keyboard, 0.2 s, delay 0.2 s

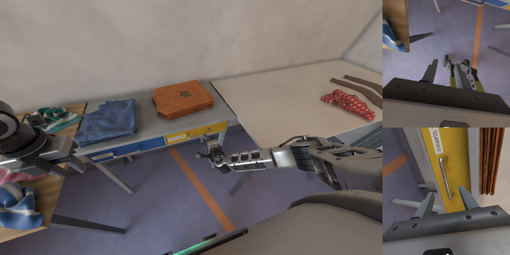R 79 607 430, -27 43 86, -13 -90 41, 60. L -343 365 157, 0 100 1, 96 0 29, 40. Base. Head -17 49. Camera 1347, 0 75 66, 100 0 0

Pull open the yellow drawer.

R> a1 f4 w7 x8
